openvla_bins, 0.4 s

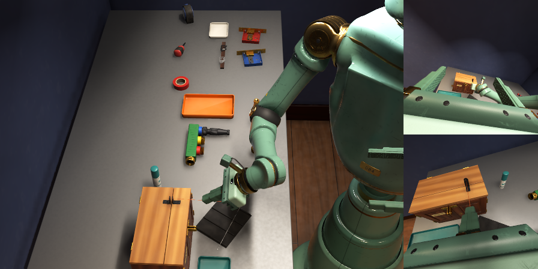R 16 178 1461, -75 39 53, 8 -74 67, 0. L 344 87 1048, -97 -3 24, 17 -80 58, 110. Camera 1388, -5 -67 -74

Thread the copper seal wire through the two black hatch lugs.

127 127 127 128 128 128 1 128 128 128 128 128 128 255
